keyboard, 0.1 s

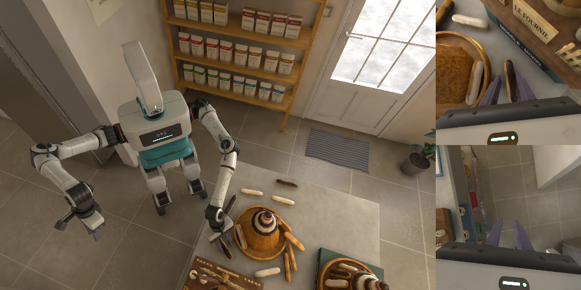R -480 962 262, -15 97 -21, -80 0 60, 32. L 28 1249 279, 21 93 -31, -83 0 -56, 42. Base. Camera 1276, -1 82 58, 100 1 0

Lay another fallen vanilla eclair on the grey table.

L> d1 r1 w1
